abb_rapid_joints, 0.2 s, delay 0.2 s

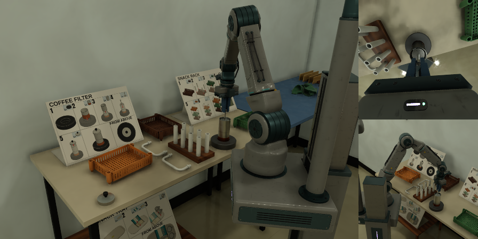R joints 54 25 -23 111 13 47 -30, 197 -440 972, 0 1 -100, -81 -58 0, 11. Torso joints 532. Base. Camera 239 986 1494, 12 -92 -38, -99 -14 1
MoveAbsJ [54.2,25.3,-22.9,111.0,13.2,46.9,-29.7], vmax, fine, tool0;
g_MoveTo 11.1;
Set_torso [532.1];
Set_base [0.0,0.0,0.0];

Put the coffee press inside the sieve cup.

MoveAbsJ [55.9,29.9,-20.9,112.7,15.9,40.7,-32.0], vmax, fine, tool0;
g_MoveTo 0.0;
Set_base [0.2,0.0,0.0];
